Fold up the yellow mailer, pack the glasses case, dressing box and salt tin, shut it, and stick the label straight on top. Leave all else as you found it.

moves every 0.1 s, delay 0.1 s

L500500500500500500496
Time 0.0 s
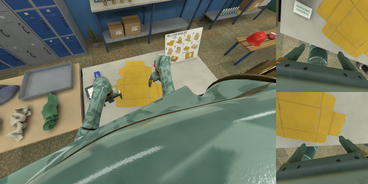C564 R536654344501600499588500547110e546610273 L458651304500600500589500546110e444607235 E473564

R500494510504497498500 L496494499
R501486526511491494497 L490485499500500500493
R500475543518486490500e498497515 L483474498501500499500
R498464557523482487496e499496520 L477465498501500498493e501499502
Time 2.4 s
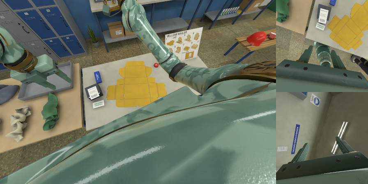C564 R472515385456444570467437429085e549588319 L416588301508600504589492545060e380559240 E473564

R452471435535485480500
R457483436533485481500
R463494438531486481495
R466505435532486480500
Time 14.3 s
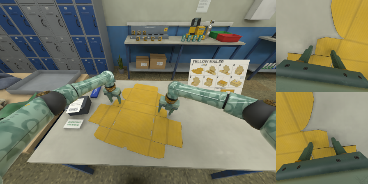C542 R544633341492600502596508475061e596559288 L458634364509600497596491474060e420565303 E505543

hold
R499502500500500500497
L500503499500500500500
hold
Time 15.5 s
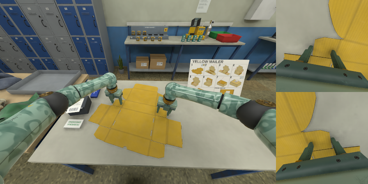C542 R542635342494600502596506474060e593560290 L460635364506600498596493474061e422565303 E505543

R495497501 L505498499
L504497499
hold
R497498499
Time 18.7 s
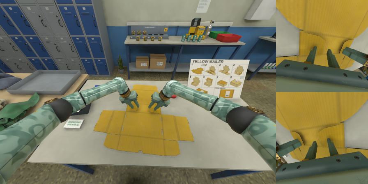C542 R524631349458591503590542493034e589568289 L496631351542591496590458492035e424572301 E505543

R524461498499500487500 L477461502502500512500e488467509
R529461493498500487517 L470461499501500514517
R532468481498500488500 L465467488501500513500
R532476466499500490500 L463477473501500510503
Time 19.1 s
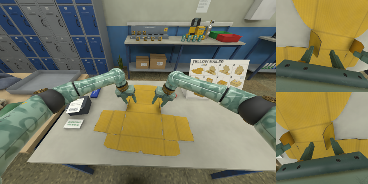C542 R533617348473596502596527492057e593555291 L487618352527596498596473492057e419560304 E505543

R525488453499500492500 L466489459500500507500
R518499445499500494500 L472499450500500506500
R513507444498500496500 L477507448499500505500
R512509444498500497503 L479510447499500503500
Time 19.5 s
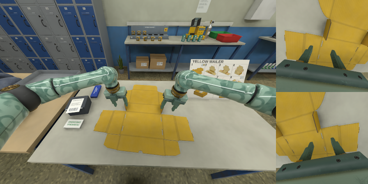C542 R543612334484599502598516492057e608549283 L474612339516599499598484491060e403554299 E505543

R510510443499500497500 L479510446499500503500
R509510443499500496500 L480509447500500503500
R508508452 L483508455500500503500
R507506465499499498500 L487507466499500502500
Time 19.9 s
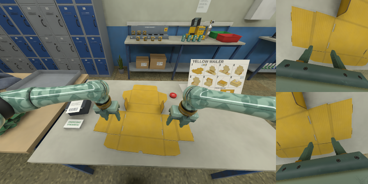C542 R548616308490599502599511491060e618549274 L465616315511599500599489492060e391555290 E505543

R504503480 L493504482
L498501493499501501500
hold
R500500500499500500500
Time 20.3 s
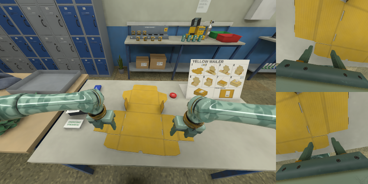C542 R550618298491600501599509492060e621549270 L461618306509600499599491491060e387555287 E505543

hold
hold
R499506493 L499506494
R498514487 L498514487
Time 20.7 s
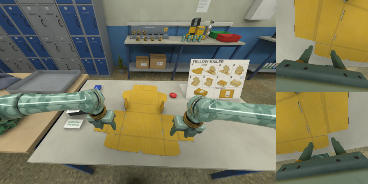C542 R550618298491600500599509492060e621549270 L461618306508600499599492491060e387555287 E505543

R497523482 L496523483
R497528482 L496529483
R498528488 L498529489
R499524495 L500524495
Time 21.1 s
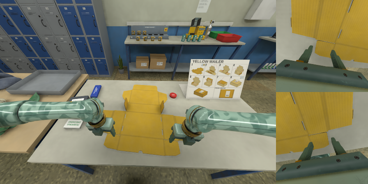C542 R549626292491600500599509492060e621555269 L460627300508600499599492491060e386560284 E505543

R499518499 L501517499
R498513499 L502513499
R495507500 L505507499
R493503500 L507503499
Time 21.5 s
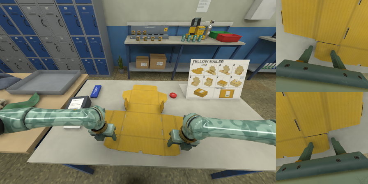C542 R549635291491600500599509492060e620560268 L460635299508600499599492491060e387564283 E505543

R492503500 L509503499
R492502501 L508502499
R494502501500500502500
L505502500
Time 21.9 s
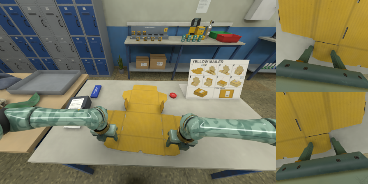C542 R547635291493600500599507492061e618560271 L462635299506600499599494491061e389565285 E505543

R497499500 L504499500
R497497500 L504497500
hold
L502497499
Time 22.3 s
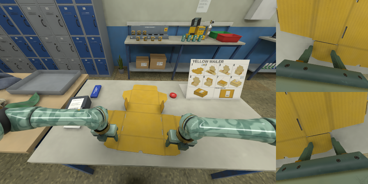C542 R547634291493600500599507491061e618560271 L462635298507600499599493491061e389565285 E505543

R497498499
hold
R498497500 L503498499500501498500
R497492500500500504500 L504492499500501496500
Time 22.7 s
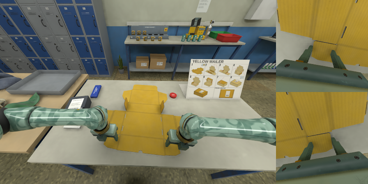C542 R546634291492600501599508492061e618560271 L462635298507600499599493491061e389565285 E505543

R495485500501500507500 L505484499499500493500
R492479500501500509500 L508478499499500491500
R487475501501500511500 L512475498499500489500
R481474501501500512500 L518475497499500488500
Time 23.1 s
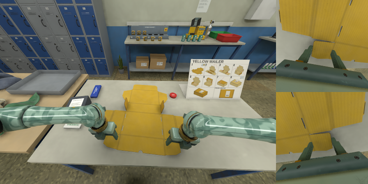C542 R546629291486599501599514492062e621558268 L463629299514599498599486491062e386562283 E505543

R475474502501500514500 L524475496499500486500
R469479502501499515500 L530479496498501485500
R465486502501499515500 L535485495498501485500
R462495503501500515500 L539494495498500485500
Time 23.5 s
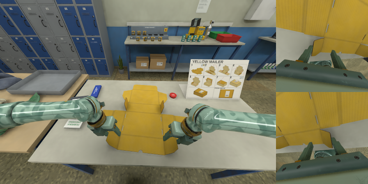C542 R539618293472596503596528492062e622555268 L470618299529596498595471491061e384559283 E505543

R461503503500500515494 L539503495497500485494
R465514502500500512500 L535514495497500488500
R469523502500500508490 L531523496498500492491
R477525502 L523524498500500496500
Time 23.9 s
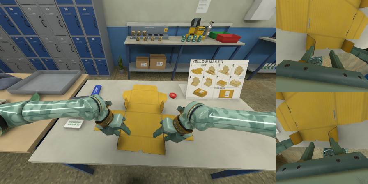C542 R525615294457590504590543492055e618559272 L484616297543590495590457492055e389564287 E505543

R486524500500500501490 L514524497501500500490
R496527498500500498500 L504527498501500502500
R503526499500500496500 L497526500501500503500
R504517499 L496516501501500503500
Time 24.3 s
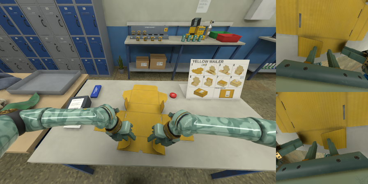C542 R518627293456590504589544492034e612567274 L491627296544590495589456492035e395572287 E505543

R503504500500500498500 L497504500
R508486499499500495500 L492487501500500505500
R515472498499500491506 L485472502501500510505
R522463498499500488500 L477462502502500513500
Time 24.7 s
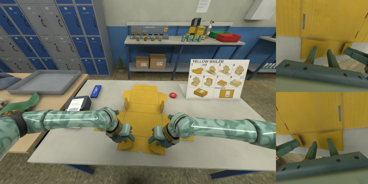C542 R520629293461592503592540492035e612567274 L489629296540592496591460491035e396571287 E505543

R530462498498500486517 L470462503501500514518
R539467504498500487500 L462468512501500513500
R546476511499500489500 L457477521501500511500
R550490518499500492500 L455489527501500508500
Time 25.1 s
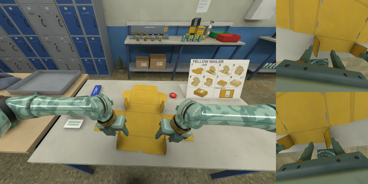C542 R532614294477597502597523492057e615552276 L477615298522597498597477491058e393557291 E505543

R550501523499500494500 L455501531500500507500
R549508525499500495500 L456508533500500506500
R548510524500500495503 L457510534500500505500
R540509520500500495500 L464509528501500504500
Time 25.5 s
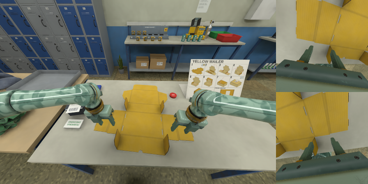C542 R553613303486599500599514491057e623548268 L458614311513599498599487490058e384552285 E505543

R530506515 L474506520501500503500
R516503508500500498500 L486503511
R506501502
hold
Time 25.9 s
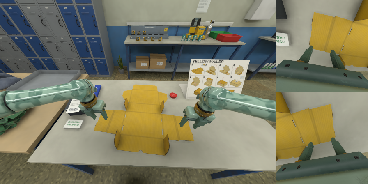C542 R566616309491600500599509492060e626548263 L446617320509600498599491490058e381552281 E505543

hold
hold
hold
R506506505 L495506506
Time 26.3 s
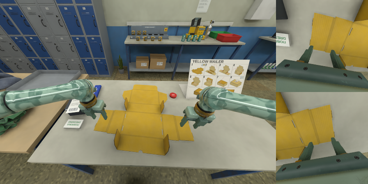C542 R566616309492600500599508492060e626548264 L446617320509600499599491490058e381552281 E505543

R512514512 L491514514
R517524517 L488525520
R518531517 L487531521
R512531511 L491530514
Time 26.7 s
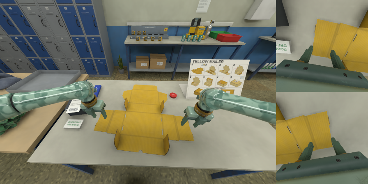C542 R572624315492600500599508491060e625551264 L442624326509600499599491490058e382555282 E505543

R505526504 L496526505
R500519500 L500520500
R498513500 L502514499
R495507500 L505507499
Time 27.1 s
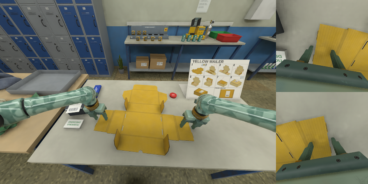C542 R574634317492600500599508492060e624556265 L441635329509600499599491490058e384560282 E505543

R493502500 L507502499
R491502500 L509502499
R492502500e498499504 L508502499
R494502500
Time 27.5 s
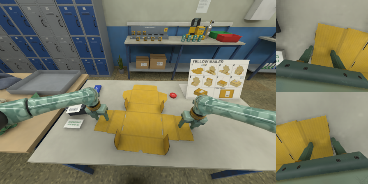C542 R572635317493600500599507491061e623557266 L443635329507600499599493490059e386561284 E505543

R495501500
R496499500 L504499500
R496497500 L504497500
R496496500 L504496500
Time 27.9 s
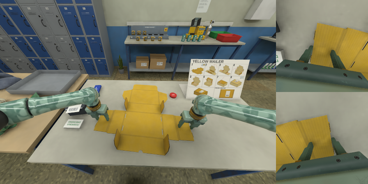C542 R571635317493600500599507491061e622556267 L443635329507600499599493490059e386561284 E505543

hold
L504498498
hold
R497498500500500502500 L504498499500500498500
R496491500501500505500 L505492499499500495500
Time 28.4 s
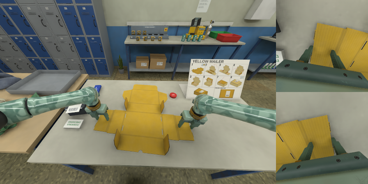C542 R571634317493600500599507491061e622556266 L443634329507600499599493490059e386561284 E505543

R495484500501500507500 L506484498499500493500
R491478500501500509500 L509478498499500491500
R486475500501500511500 L513475498499500489500
R481474501501500512500 L519474497499500487500
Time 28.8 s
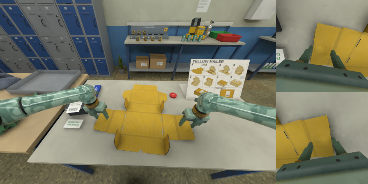C542 R571629317486599501599514491062e625554264 L444629329514599498599486491059e384559282 E505543

R475475501501500513500 L525475496499501487500
R471480502501499512500 L529480496499501489500
R474487501501499510500 L526487496498501491500
R492492500500499508500 L509492498498500492500
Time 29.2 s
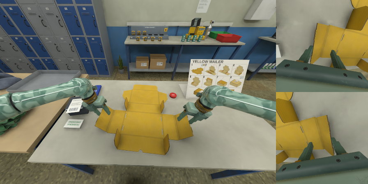C542 R564618318473596503596527491062e626551264 L450618329527596498596473491059e382556282 E505543

R513497498500500507500 L486497500499500493500
R531505496501500508500 L468505502500500492500
R538515494501500509500 L462515503499500491500
R527529497501500511500 L474530502499500489500
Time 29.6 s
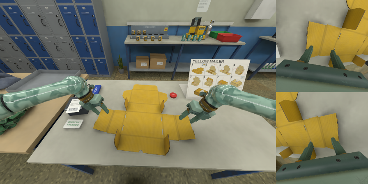C542 R568616317464593503593536492060e629551257 L446617328536593497593464491058e379556277 E505543

R509537500501500511500 L492537501499500489500
R492527501501500507500 L508527499499500493500
R482509501501500502490 L517508498500500498492
R480496501 L520496497
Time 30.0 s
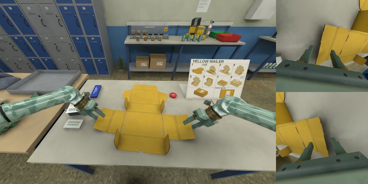C542 R573629317452588503587548492060e630557252 L441629329548588495587452492058e377561273 E505543

R481491501500500499482 L519491497500500501481
R484489501499500494500e495492513 L516490498501500505500
R487491501499500489479 L513491499501500510480
R493493501499500487500 L507493499501500513500
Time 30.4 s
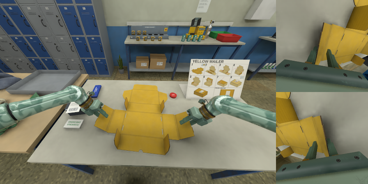C542 R566626317455589503589545492032e628557257 L449627328545589495589455492032e379561276 E505543

R497496500499500488488 L503496499502500512488
L501498500501500507500
R503498499500500496500 L496498501501500504500
R502490499499500496500 L497490500500500504500
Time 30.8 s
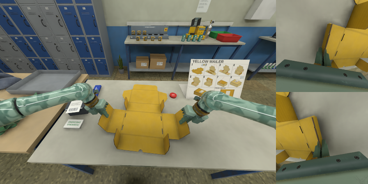C542 R563624318467595503594533492002e626554262 L452625328533595497594467491002e382560280 E505543

R499479499499500493500 L500479499501500506500
R492470501499500490500 L508469499501500510500
R483465501499500487500 L517465498501500514500
R472466502498499485500 L529466497501501515500
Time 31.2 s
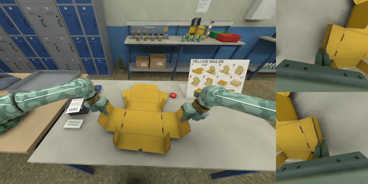C542 R561617318476597502597524491002e624550266 L453617328524597498597475491002e384556283 E505543

R465471503498499485500 L536471496501501515500e539474536
R459478504498499484500 L541478495501500516500
R459484503499499485528 L541484495502500515528
R473491502499499491500 L527491497501501509500
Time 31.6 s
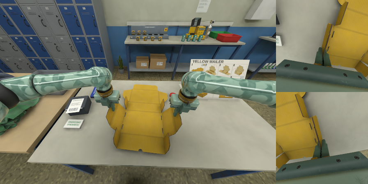C542 R548605319499600499600501491002e610540282 L467606327501600499600499491002e400546298 E505543

R491496500500499498533 L509495499500501502536
R504490498501499504500 L495489499499500496500
R510481496501500507494 L491481499499502493510
R505485486500500507500 L502485496500512494500
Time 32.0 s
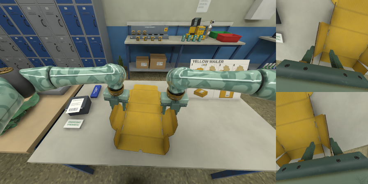C542 R542601320505600499600495492050e603535287 L473602326495600500599505491050e407541302 E505543

R497495476500500504493 L517494493500523498510
R493502471500500502500 L525500492500529500500
R492504470500500502497 L526501492500530500509
R492506470499500502500 L523505492500530500500
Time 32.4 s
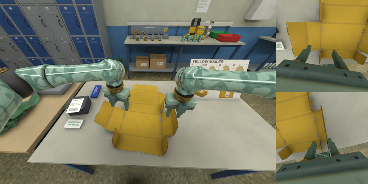C542 R542598311498600500600502491038e609534282 L477598324500600500593500464070e408542303 E505543

R493508470499500502500 L522508493500530500508
R494510471499500502500 L521511494500530500500e518518505
R494511472499500503500 L520512494500530500508e518520504
R494513472498500503500 L519512494500530500500e517519503
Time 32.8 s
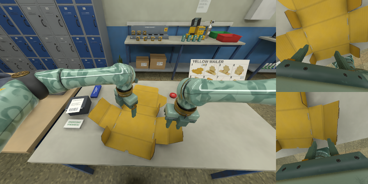C542 R539601299495600500600505491035e611536281 L487601321500600500568500427087e417547306 E505543

R494513473498500502500 L518512494500528500505
R495511478499500502500 L516510495500524500500
R496508483499500502500 L512508496501518500500
R498504491 L506504498501509499500
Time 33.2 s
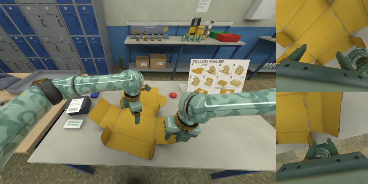C542 R537607288492600498599508491035e612540280 L495606319499600499533499406100e424554307 E505543

R499501496 L502501499500503499500
hold
hold
hold
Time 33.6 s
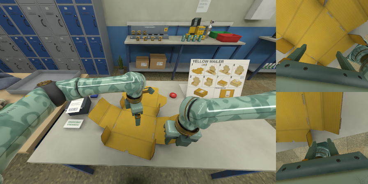C542 R536608286491600497599509491035e612541280 L496607319500600499525499403100e425555307 E505543

hold
R500500500
R501500500
L500499499
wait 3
R492502498500502500497 L499506501500507500503
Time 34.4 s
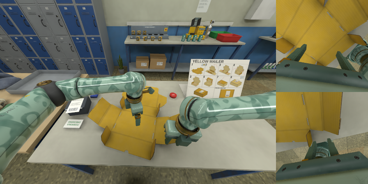C542 R536608286491600497599509491035e613541280 L496607318500600499525499403100e425555307 E505543

R482505495500504500500 L498513503500515500507
R473509492500507499500 L498521504500522500500
R468512491500508500500 L498527505501527500503
R467516491500508500500 L498536505501527500500
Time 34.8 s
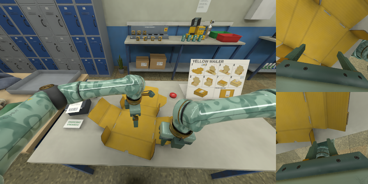C542 R530610284491600497599508485032e606542285 L496612320500600499506499400107e425560305 E505543

R470519492500508500500 L498542504500522500500e502535486
R481520494 L499539502500513500500e503531487
R493520497501502501497 L499532500
R500518499 L500523499
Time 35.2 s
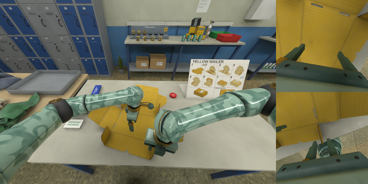C542 R518618281491600498597508475032e593547292 L495629321500600499475499403110e426574301 E505543

R501514500 L501516499
R500508499500500500497 L500511500
L500509500
R500500500500499500497
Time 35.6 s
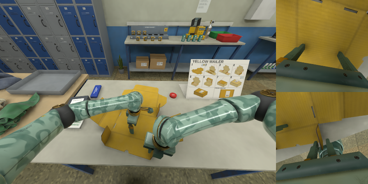C542 R518624281491600499596509475026e593552292 L495635322500600499475499403110e427578299 E505543

hold
R501500501499500500497
hold
R500500501500500500497
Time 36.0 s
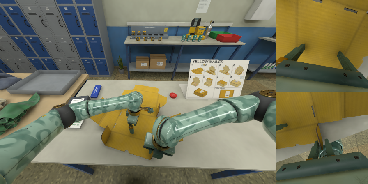C542 R518624281491600498597508476020e593552292 L495635322500600499474499403110e427578299 E505543

hold
R500500501500500500497
hold
R500499501500500500497
